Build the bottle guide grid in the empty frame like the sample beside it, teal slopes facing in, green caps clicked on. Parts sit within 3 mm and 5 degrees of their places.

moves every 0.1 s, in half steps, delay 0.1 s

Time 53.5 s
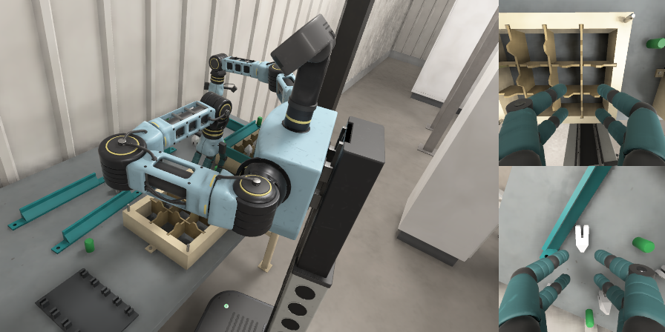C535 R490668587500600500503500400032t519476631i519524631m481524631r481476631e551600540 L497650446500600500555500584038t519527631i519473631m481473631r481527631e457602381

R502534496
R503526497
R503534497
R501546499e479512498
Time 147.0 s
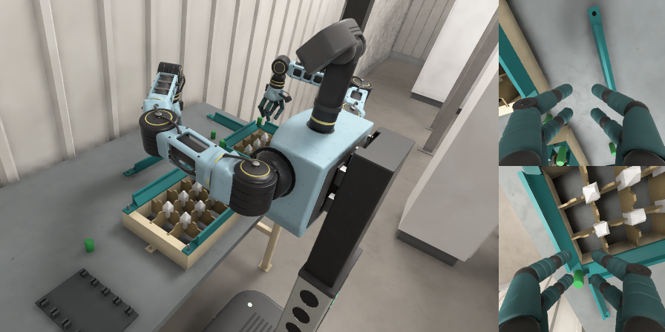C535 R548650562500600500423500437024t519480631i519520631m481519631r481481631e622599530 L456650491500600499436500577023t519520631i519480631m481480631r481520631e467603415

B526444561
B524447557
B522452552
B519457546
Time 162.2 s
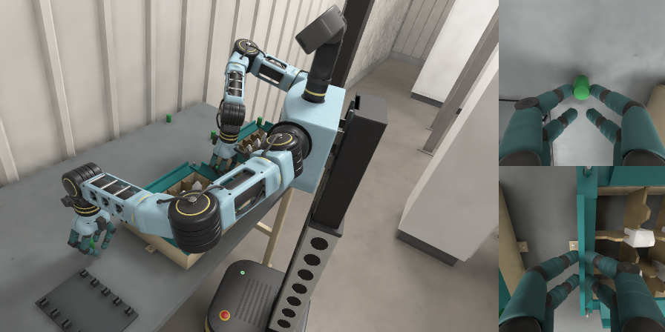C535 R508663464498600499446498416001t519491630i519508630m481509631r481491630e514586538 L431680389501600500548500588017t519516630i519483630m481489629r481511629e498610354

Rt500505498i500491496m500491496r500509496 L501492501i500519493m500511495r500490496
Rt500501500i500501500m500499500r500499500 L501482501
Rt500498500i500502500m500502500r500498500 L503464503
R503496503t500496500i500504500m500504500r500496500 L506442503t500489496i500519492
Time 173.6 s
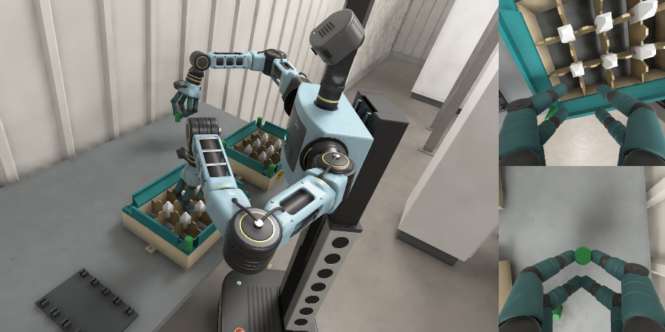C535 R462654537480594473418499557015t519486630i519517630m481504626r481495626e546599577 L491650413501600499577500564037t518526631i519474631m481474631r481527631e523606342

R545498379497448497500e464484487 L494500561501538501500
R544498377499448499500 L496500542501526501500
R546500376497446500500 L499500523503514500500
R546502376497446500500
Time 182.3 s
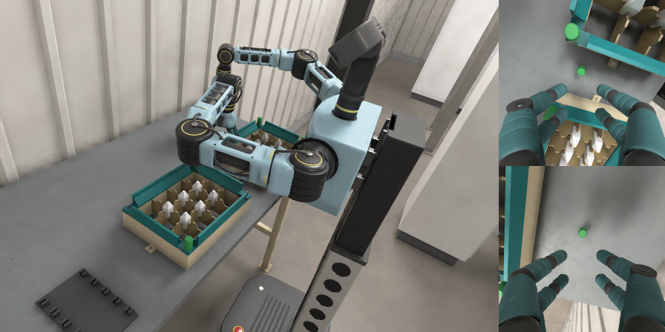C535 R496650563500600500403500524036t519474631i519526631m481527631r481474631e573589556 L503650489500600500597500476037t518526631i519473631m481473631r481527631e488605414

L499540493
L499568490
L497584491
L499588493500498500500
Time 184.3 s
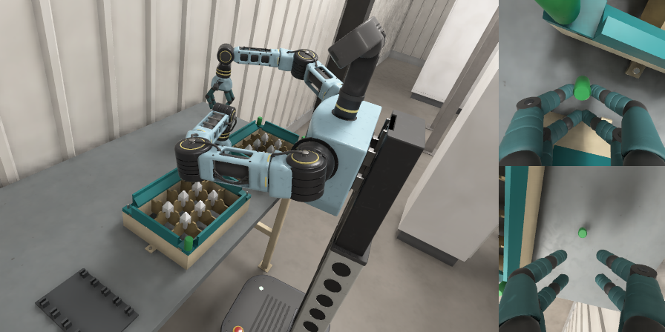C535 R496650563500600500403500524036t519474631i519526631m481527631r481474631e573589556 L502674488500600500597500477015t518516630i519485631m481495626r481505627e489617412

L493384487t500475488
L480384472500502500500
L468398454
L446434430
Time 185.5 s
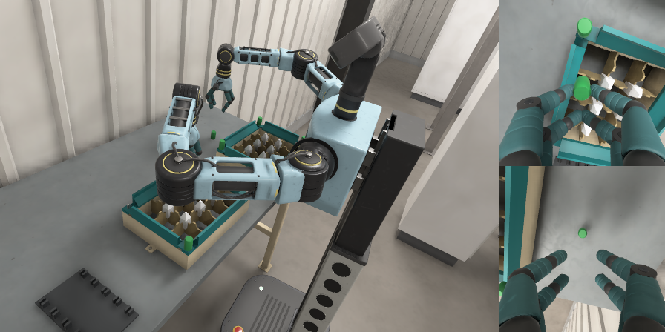C535 R496650563500600500403500524036t519474631i519526631m481527631r481474631e573589556 L474649452501600501597499474015t518516630i519485631m481495626r481505627e485605378

L419500395
L420500394
L419500395499502501500
L419500395
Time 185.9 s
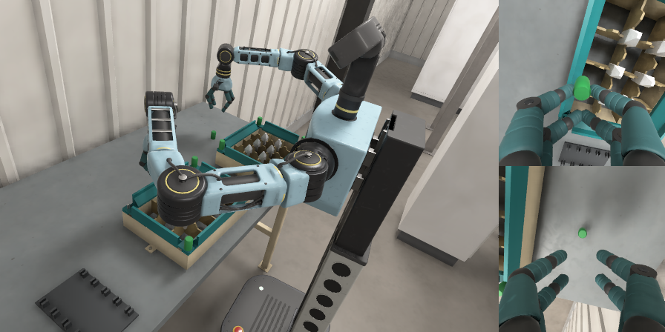C535 R496650563500600500403500524036t519474631i519526631m481527631r481474631e573589556 L460649433501600501596499472015t518515630i519485631m481495626r481505627e489605364

L422500398499502501500
L431510408499502501500
L445522426t500476488i500538475
L465532451499502501500
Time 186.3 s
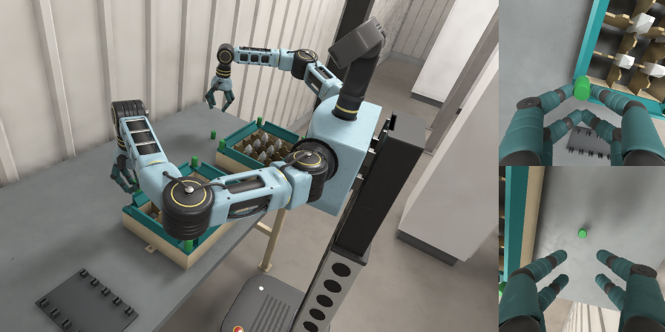C535 R496650563500600500403500524036t519474631i519526631m481527631r481474631e573589556 L447650416501600501596499471015t518516630i519485631m481495626r481505627e493605356

L483532475
L495522491
hold
hold
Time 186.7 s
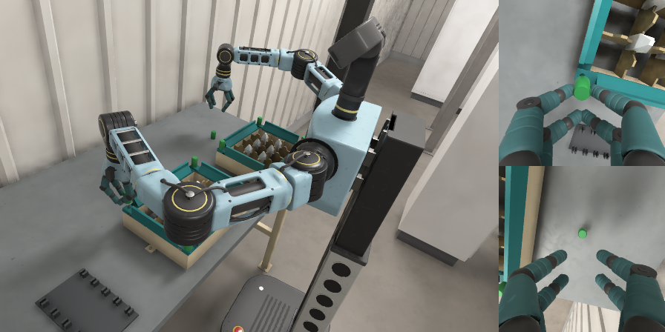C535 R496650563500600500403500524036t519474631i519526631m481527631r481474631e573589556 L443656411501600500595500470015t518516630i519485631m481495626r481505627e494606354

hold
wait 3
L504498502
hold
hold
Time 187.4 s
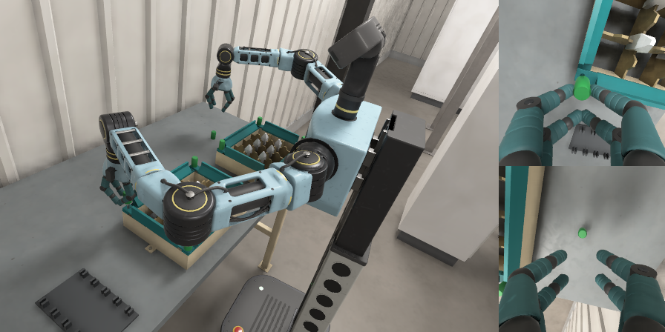C535 R496650563500600500403500524036t519474631i519526631m481527631r481474631e573589556 L443656412500600500595500470015t518516630i519485631m481495626r481505627e494606354

hold
R501518499 L503504500501500504500t500478490i500536477m500523485r500477485
R499540496500498500500 L504512502503500506500t500481492i500532481m500519489r500481489
R497568494 L504518502503500506500t500483493i500529484m500516491r500484491
R499584493 L504520502t500485494i500527486m500514493r500486492
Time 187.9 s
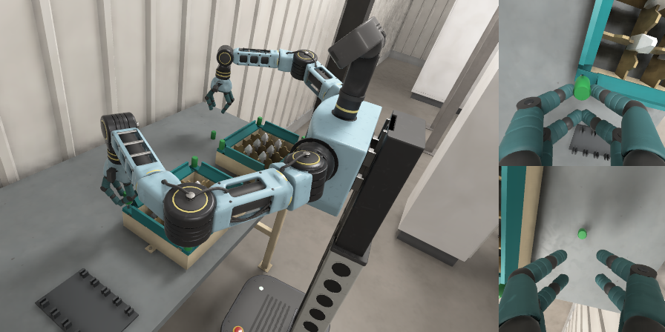C535 R496653563500600500403500524036t519474631i519526631m481527631r481474631e572591556 L443656412498600501595502470015t518516630i519485631m481495627r481505627e494606353

R502590496 L503520500t500486495i500525487m500512494r500487493
R501584499 L503520500t500487495i500524488m500511494r500489494
R503576500501498501500e487530495 L501520499t500487496i500523489m500511495r500490495
R503568500t500506500i500494500m500495500r500505500e489524494 L501520499m500510495
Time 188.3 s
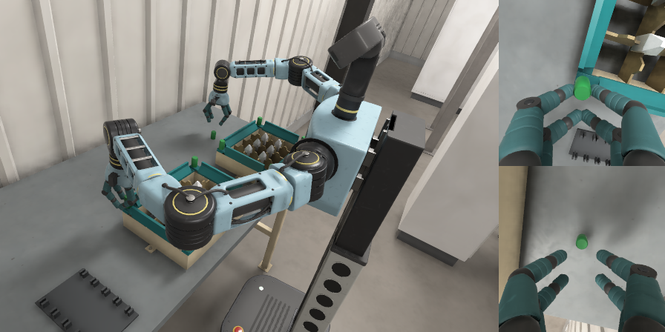C535 R495668562501600500403501523036t519474631i519526631m481527631r481474631e571597556 L443660412497600501595503470016t518516630i519484631m481494627r481505627e495607353

R503556500t500505500i500496500m500496500r500504500 L504518499t500487496i500522490
R501542499t500504499i500492498m500493499r500507499 L504516499i500521490m500509495r500491495
R501526499t500504500i500495500m500497500r500503500 L501516499
Rt500504500i500495500m500496500r500504500
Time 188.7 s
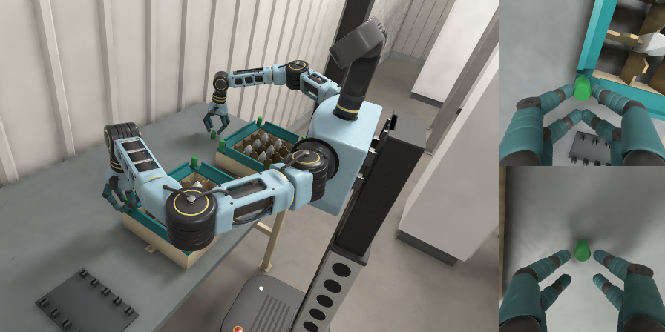C535 R496678562500600500403500523027t519479631i519522631m481522631r481478631e569601555 L444662412497600502595503470016t518516630i519484630m481494627r481506627e495608353

Rt500504501i500497501m500497501r500503501 L501504499t500489496i500521491m500509496r500491496
Rt500504500i500497500m500496500r500504500 L501496499
Rt500499500i500501500m500496500r500504500 L501494499
Rt500505498i500492497m500494498r500506498 L503496500
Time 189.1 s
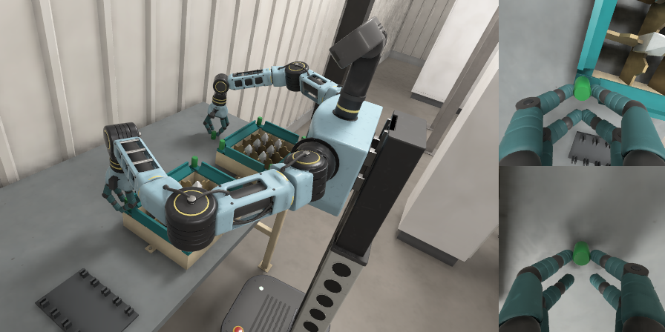C535 R496680562500600500403500523019t519482631i519518631m481518631r481482631e569602555 L443662412497600502595503470016t518516630i519484630m481494627r481506627e495608353

Rt500509496i500485494m500488495r500512495
Rt500513495i500480492m500484493r500516493
hold
Rt500513496i500480492
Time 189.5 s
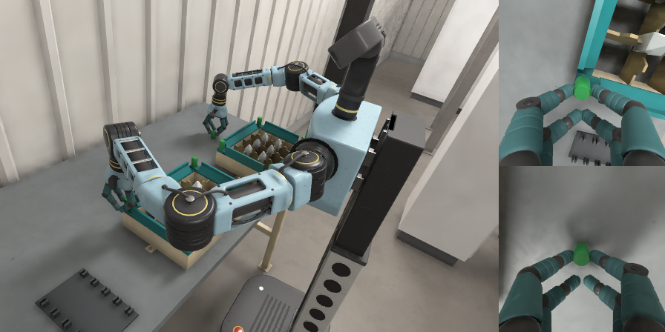C535 R496680562500600500403500522016t519484630i519516631m481507627r481493627e569602555 L443662412497600501595503470016t518516630i519484631m481494627r481506628e495608353

hold
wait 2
R504498502t500511496i500482493m500496498r500504498
Rt500510497i500483494m500497499r500503499
Rt500509496i500484494r500502499
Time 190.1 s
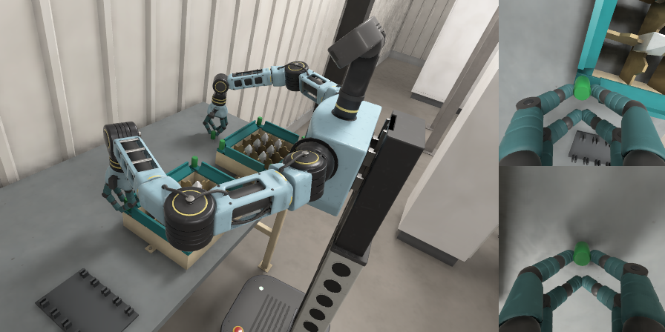C535 R496680562500600500403500523016t519484631i519517631m481506627r481494627e569602555 L443662412497600501595503470016t518516630i519484631m481494627r481506628e495608353

Ri500485494m500498499
Rt500508497i500486495m500499500r500501500
R501494499t500515494i500476489m500490495r500510495 Lt500494498i500511496m500504498r500496498
R501482499t500523489i500465479m500478486r500522486 L503498500t500499500i500499500m500501500r500500499
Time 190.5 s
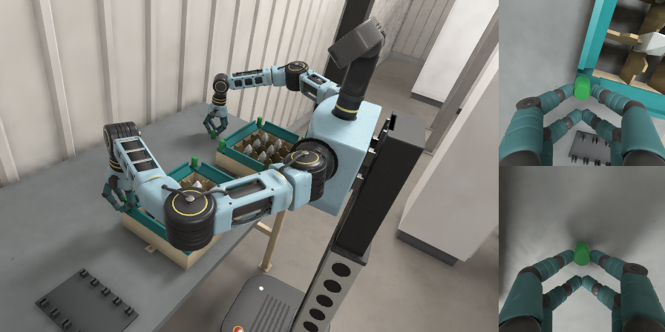C535 R496680562500600500403500523016t519484630i519517631m481507627r481493627e569602555 L443662412497600501595503470016t518516630i519484631m481494627r481506628e495608353

R503462497t500525487i500462475m500475483r500525483 Lt500502500i500498500m500498500r500502500
R504438496t500526486i500461474 L503494500t500504500i500496500m500496500r500504500
R508416485i500461475m500476483 L503488500t500506500i500495500m500490501r500509501
R512396469e518450505 L503482500t500505500m500488502r500511502
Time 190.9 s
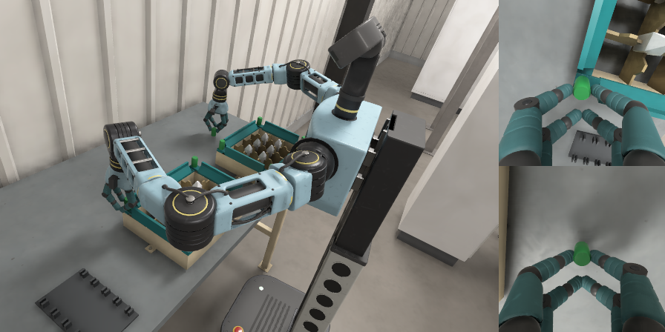C535 R496674562500600500403500522015t519485630i519516631m481505626r481495626e570599556 L443662412497600501595503470022t518519631i519481631m481492628r481508628e495608353

R519390447500502500500t499525487 L501470499t500502500i500498500m500490502r500510502
R527396426 L501452499500498500500m500493502r500507502
R533414406499502499500 L501444499500492500500m500495502r500505502
R536434392499502499500 L503450500500484497500
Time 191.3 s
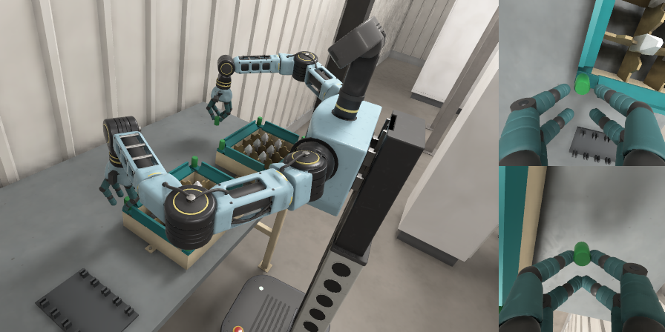C535 R498656554499600501403499523015t518485630i519516631m481505626r481495626e575591558 L443657412497600501596503471029t518523631i519477631m481481630r481519630e495607353

R540454384 L501466501499478496500
R541468377499502499500e503474494 L501482501497480494500
R543482373 L500492500497484497500m500499500r500501500
R543490370497504497500 L503496500499492499500
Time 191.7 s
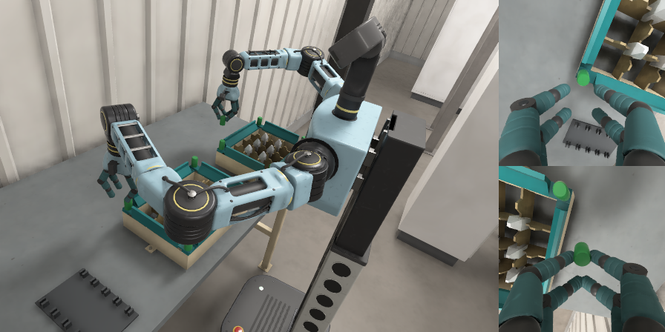C535 R505647535499600501403499524015t518485630i519516631m481505626r481495626e578586558 L443650412499600501598501481029t518523631i519477631m481478631r481522631e494605354

R544496369
R546500370
R544500371497502500500e463480475
R544500371e456476467
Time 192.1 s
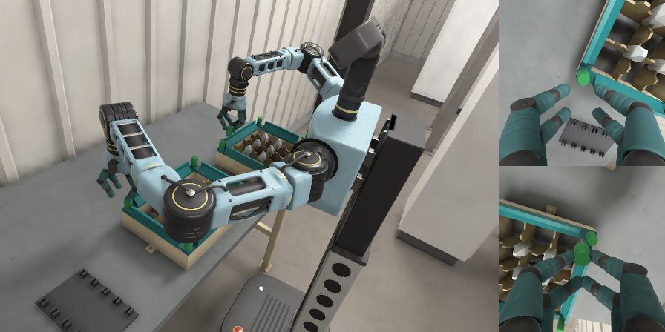C535 R512646513500600501403499526015t518485630i519516631m481505626r481495626e575583555 L443650412500600500599500485029t518523631i519477631m481477631r481523631e494605355

R543500370497502500500
R543502370499502499500
R543504370499502499500
R546506370497502500500t501525487i499461474
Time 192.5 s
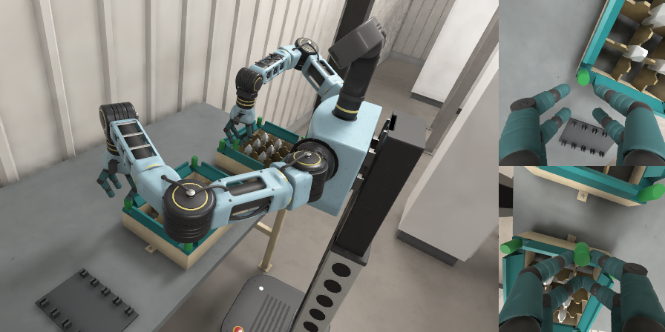C535 R519646490499600501404499527015t518485630i519516631m481505626r481495626e566578549 L443650412500600500599500484029t518523631i519477631m481477631r481523631e493605355

R546510370497502500500e435482427
R546516373497502500500
R543524381497502500500 L503498500
R538534397497502500500
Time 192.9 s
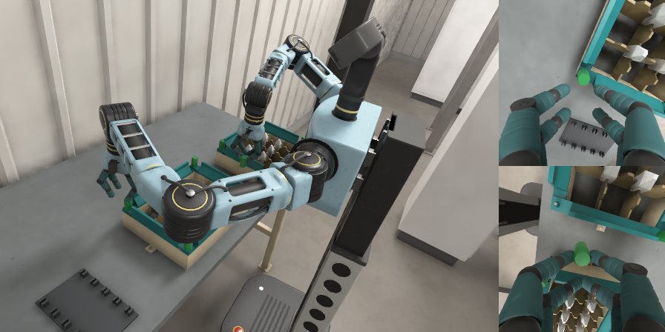C535 R526647468499600502404499528015t519485630i519516631m481505626r481495626e555575536 L443650412500600500599500484029t518523631i519477631m481477631r481523631e493605355

R528540422497502500500
R519540453
R511530476
hold
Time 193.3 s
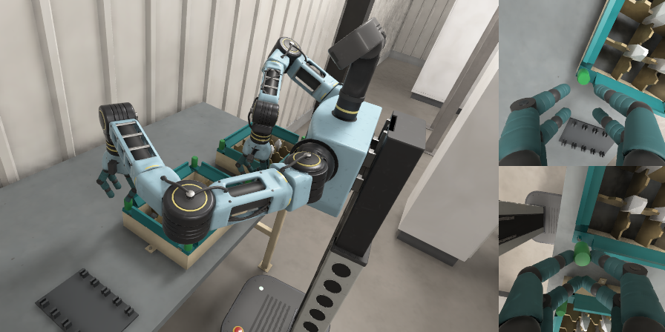C535 R531653453499600502404499529015t519485630i519516631m481505626r481495626e547576524 L443650412500600500599500484029t518523631i519477631m481477631r481523631e493605355

hold
hold
R503500500
hold
hold
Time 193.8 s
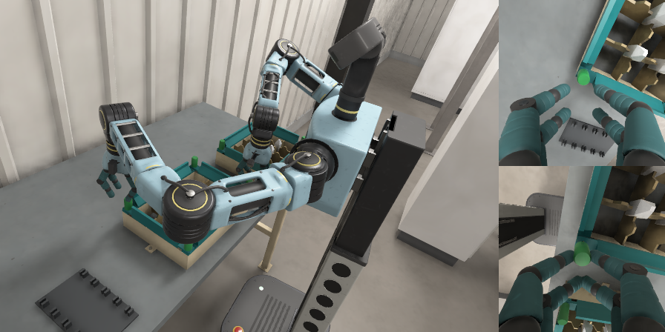C535 R532656452499600501404499529015t519485630i519516631m481505626r481495626e546577523 L443650412500600500599500484029t518523631i519477631m481477631r481523631e493605355

hold
Ri499460473
R504500502i499460473
Ri499460473
Ri499460473
R501500501
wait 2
R503504500500500503500
R503510500501500504500
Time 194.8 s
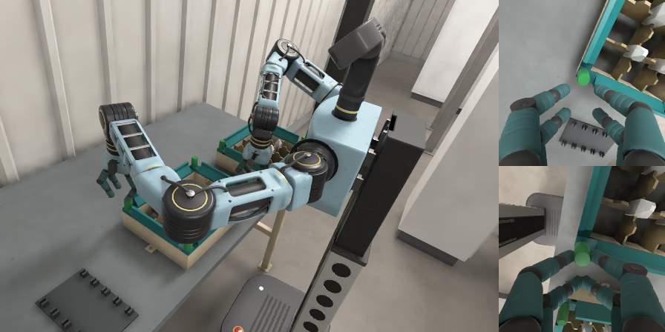C535 R532656452499600501404499529015t519485630i519516631m481505626r481495626e546577523 L443650412500600500599500484029t518523631i519477631m481477631r481523631e493605355

R503516500501500504500
R501520501
R501520501
R501520501
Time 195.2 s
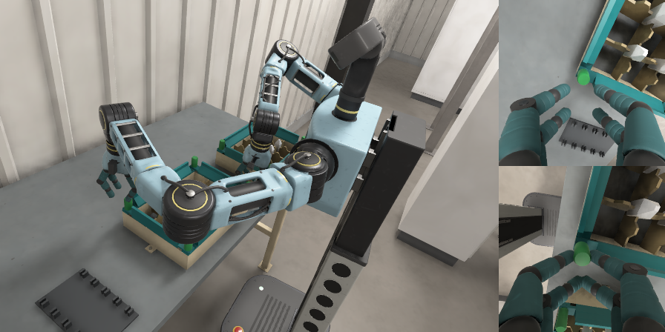C535 R532659452498600501404497529015t519485630i519516631m481505626r481495626e545577522 L443650412500600500599500484029t518523631i519477631m481477631r481523631e493605355

R503520500
R503520500
R503518500
R501516501e497500494
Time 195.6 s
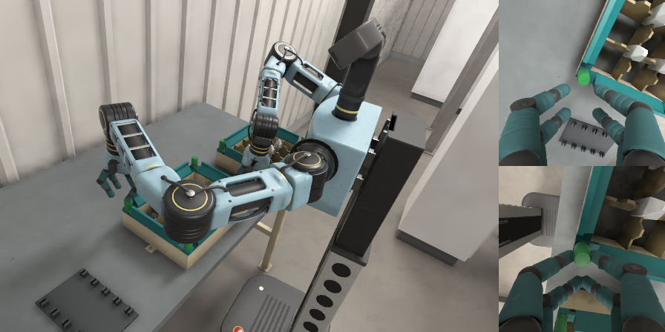C535 R532662452497600501405497530015t519485630i519516631m481505626r481495626e544579522 L443650412500600500599500484029t518523631i519477631m481477631r481523631e493605355

R501516501t500524488i499460473e497500494
R501514501t500525487i500461475e496502493
R503506500
R503496500
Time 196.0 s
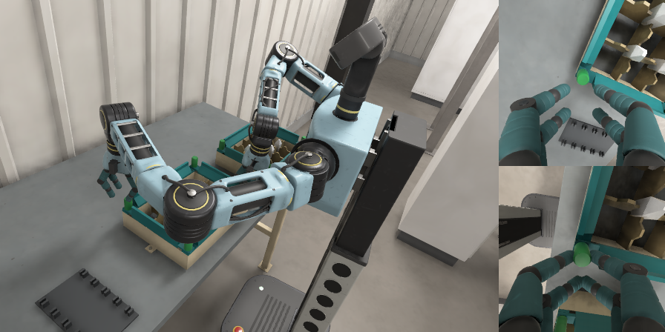C535 R532662452497600500405497530014t519485630i519516630m481505626r481495626e544578522 L444650412500600500599500484029t518523631i519477631m481477631r481523631e493605355

R503496500
R503496500
hold
hold
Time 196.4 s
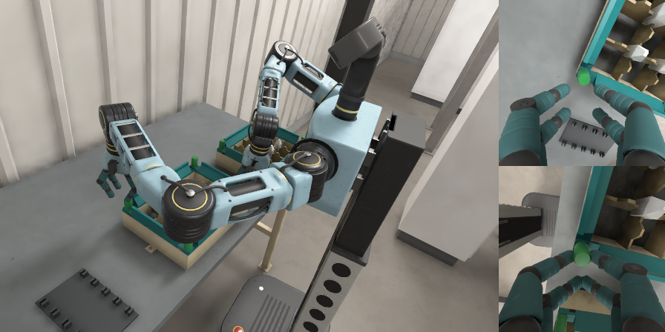C535 R532662452497600501404497530015t519485630i519516631m481505626r481495626e544578522 L443650412500600500599500484029t518523631i519477631m481477631r481523631e493605355

hold
R503500500t500520491i500469483m500481488r500519488 L503480500t500506500i500493500m500494500r500506500
Rt500507498i500489496m500493497r500507497 L503460500t500510500i500489500m500490500r500510500
R503498500t500499500i500501500m500501500r500499500 L503434500i500491500
R501494501t500497500i500503500m500503500r500497500 L503422500
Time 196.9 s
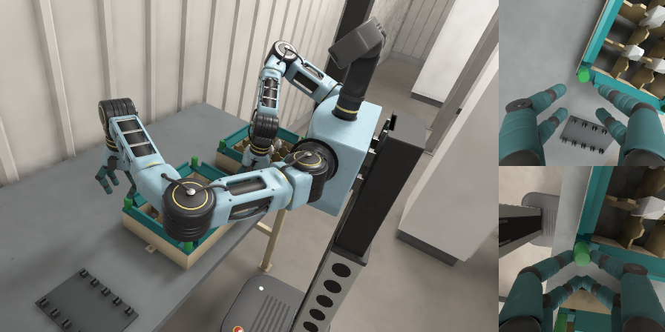C535 R532662452497600501404497530016t519484630i519517631m481506627r481494627e544578521 L443646412500600500599500484043t518530631i519471631m481471631r481529631e493604355

R501488501t500495500i500504500m500505500r500495500 L503428500
R501476501 L503446503
R503460500 L504470502
R503442500t500496500i500505500m500511502r500489502
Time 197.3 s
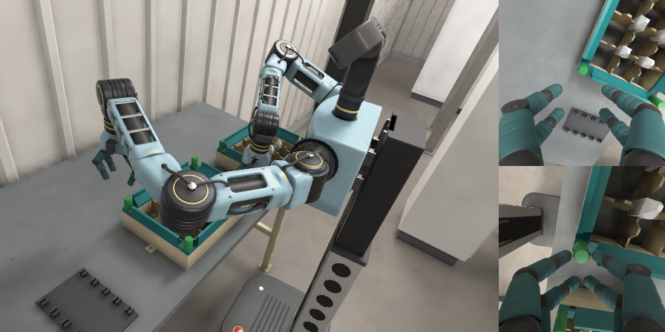C535 R531659452497600501404497529025t519479630i519521631m481510627r481490627e545578522 L443635412500600500599500484049t518533631i519468631m481468631r481532631e492601357

R503420500t500489501i500512500m500519504r500481504
R503406500t500489501m500519503r500481503
R504406502
R504418502m500507501r500493501e521468505
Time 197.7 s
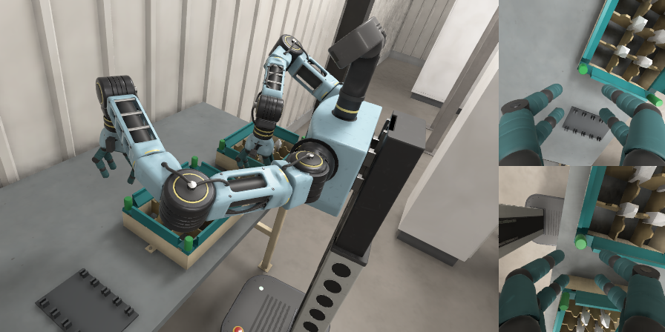C535 R531645452497600501405497530046t519469631i519531631m481528630r481473630e548573524 L443634412500600500599500484049t518533631i519468631m481468631r481532631e492600357

R504438502
R503456500m500502500r500498500
R503474500
Rm500501500r500499500
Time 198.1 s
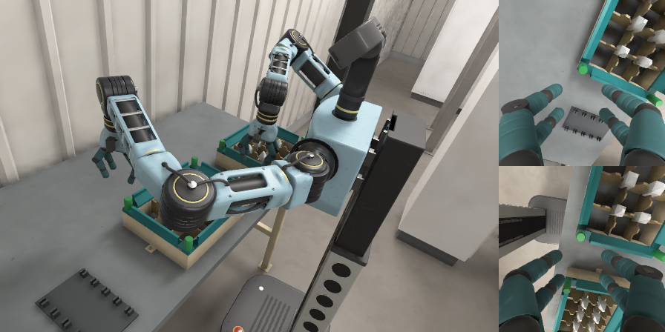C535 R532635452497600501405497530049t519468631i519533631m481532631r481468631e551568525 L443634412500600500599500484049t518533631i519468631m481468631r481532631e492600357

hold
hold
hold
hold
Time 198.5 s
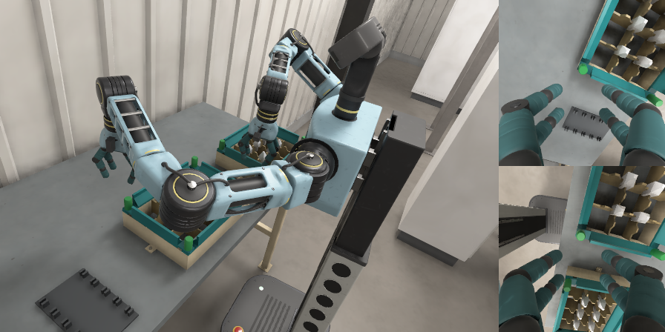C535 R532634452497600501404497530049t519468631i519533631m481533631r481467631e551568525 L443634412500600500599500484049t518533631i519468631m481468631r481532631e492600357

hold
hold
hold
hold
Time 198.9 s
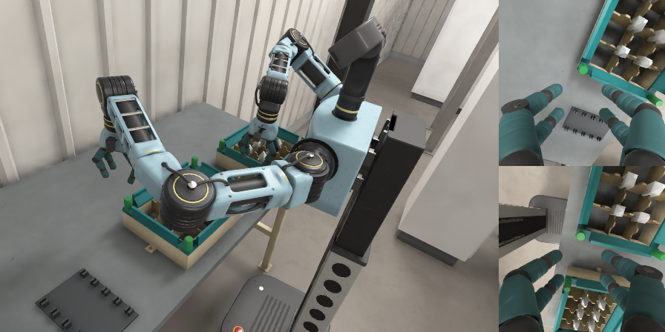C535 R532634452497600501404497530049t519468631i519533631m481533631r481467631e551568525 L443634412500600500599500484049t518533631i519468631m481468631r481532631e492600357

done
